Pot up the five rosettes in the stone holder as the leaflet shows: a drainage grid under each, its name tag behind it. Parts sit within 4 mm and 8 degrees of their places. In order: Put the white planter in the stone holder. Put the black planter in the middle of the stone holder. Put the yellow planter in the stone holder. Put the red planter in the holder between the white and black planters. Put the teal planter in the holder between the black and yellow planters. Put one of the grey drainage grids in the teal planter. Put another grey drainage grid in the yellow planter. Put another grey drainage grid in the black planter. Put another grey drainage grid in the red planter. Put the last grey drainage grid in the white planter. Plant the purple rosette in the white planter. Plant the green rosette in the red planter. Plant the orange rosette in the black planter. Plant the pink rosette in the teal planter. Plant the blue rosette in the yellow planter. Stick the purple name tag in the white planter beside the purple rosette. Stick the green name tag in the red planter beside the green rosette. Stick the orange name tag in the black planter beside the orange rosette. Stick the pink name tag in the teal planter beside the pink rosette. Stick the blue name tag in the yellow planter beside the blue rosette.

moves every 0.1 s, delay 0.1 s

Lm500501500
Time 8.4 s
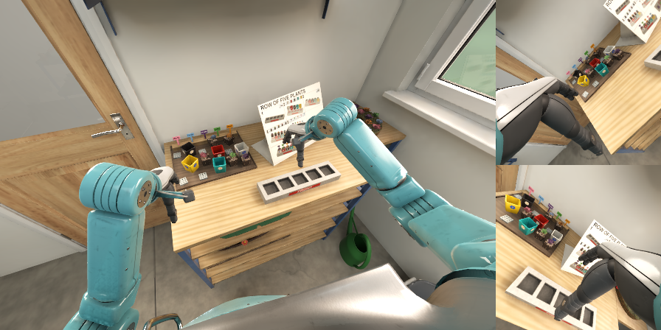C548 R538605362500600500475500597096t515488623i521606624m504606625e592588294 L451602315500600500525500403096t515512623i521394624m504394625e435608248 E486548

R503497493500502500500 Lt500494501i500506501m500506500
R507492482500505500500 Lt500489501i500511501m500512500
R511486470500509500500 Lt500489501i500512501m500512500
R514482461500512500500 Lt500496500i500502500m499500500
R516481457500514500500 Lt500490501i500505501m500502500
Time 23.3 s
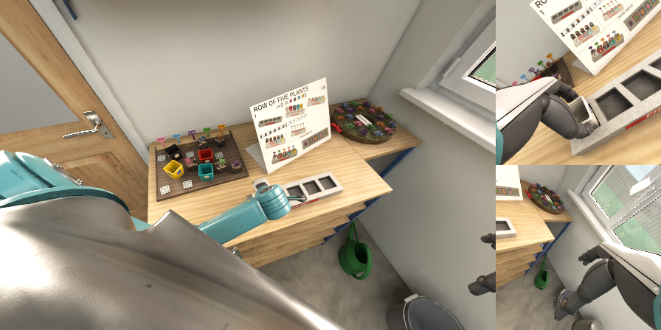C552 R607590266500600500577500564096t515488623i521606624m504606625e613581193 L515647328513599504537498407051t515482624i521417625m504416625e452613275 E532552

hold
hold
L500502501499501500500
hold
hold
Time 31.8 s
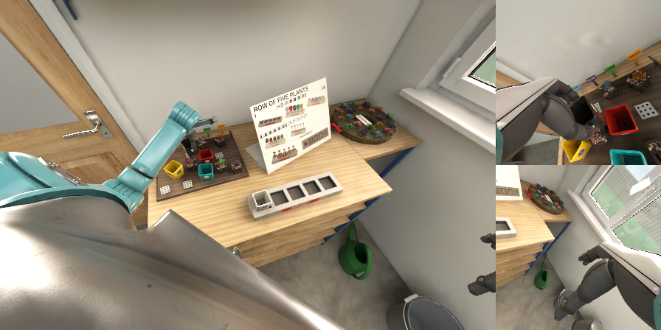C552 R607591266500600500577500564096t515488623i521606624m504606625e613581193 L447628378500600500561501421051t515487624i521421626m504421625e423600300 E532552

L552500481500505499500
L552500480500506499500
L552500480500505500500
L552500480499505500500
L553499481499505500500e530504502
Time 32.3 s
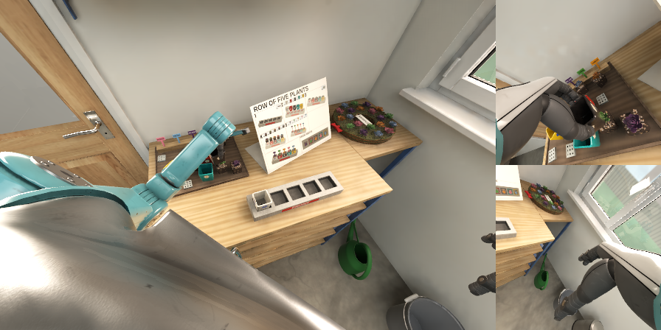C552 R607590266500600500577500564096t515488623i521606624m504606625e613581194 L475628368500600501553501415051t515487624i521421626m504421625e437604299 E532552

L553499481500505500500e530502502
L552500481500506500500
L552500480500506499500
L552500480500505499500
L552500480500505500500
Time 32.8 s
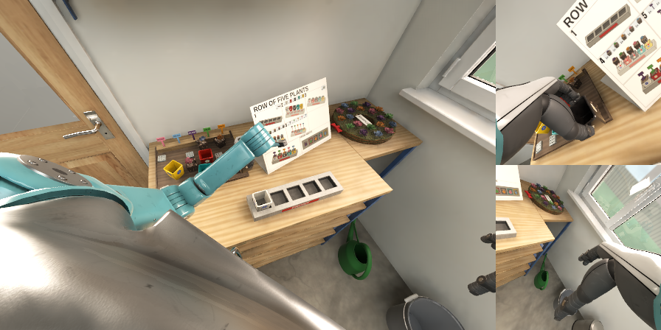C552 R607591266500600500577500564096t515488623i521606624m504606625e613581193 L503628357500600501545501411051t515487624i521421626m504421625e455605299 E532552

L552500480499505500500
L551500480499505499500e536494497
L551500481500505499500e535492497
L552500481500504499500e536490497
L552502480500504500500e534486502
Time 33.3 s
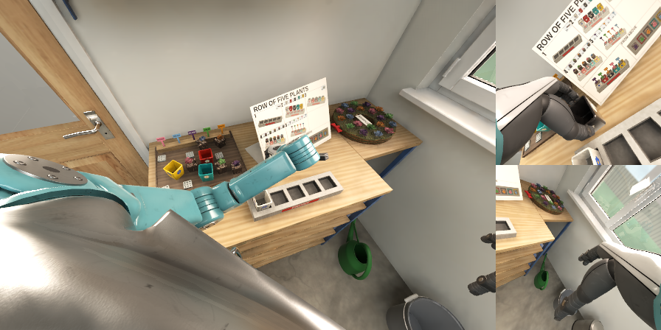C552 R607590266500600500577500564096t515488623i521606624m504606625e613581193 L531628347500600500537500407051t515487624i521421626m504421625e475602297 E532552

L548510481500504500500e527483508
L541519484500504499500e521483509
L524524491e510490507
L508524497500501499500e501496506
L500516500e496499506
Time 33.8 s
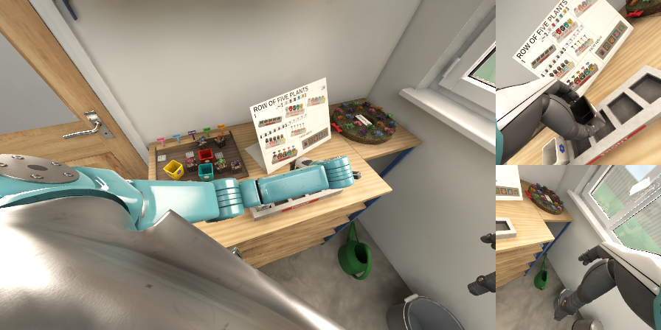C552 R607591266500600500577500564096t515488623i521606624m504606625e613581193 L548637340500600501532501405051t515487624i521421626m504421625e484595301 E532552

L499508501e497499505
hold
hold
hold
L500507498501501498500e495501503
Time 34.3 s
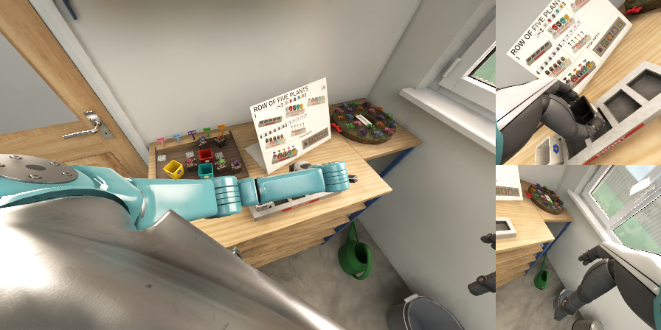C552 R607591266500600500577500564096t515488623i521606624m504606625e613581193 L547639340500600501532501405051t515487624i521421626m504421625e483595302 E532552

L500514497501502497500e491502504
L499515498e494503502
L500513499500500499500e498502499
L500510500
L500507500
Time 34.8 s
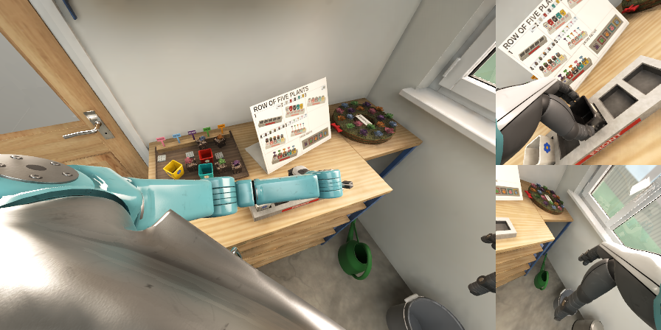C552 R607590266500600500577500564096t515488623i521606624m504606625e613581193 L548646340503600502531501405051t515487624i521421626m504421625e481596302 E532552

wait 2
L500501499
hold
Lt500488499i500509499m500504500
Lt500496500i500503500m500501500
Lt500501500i500499500m500499500
Lt500501500i500499500m500499500
Lt500502500i500498500m500498500
L500501500t500502500i500498500m500498500
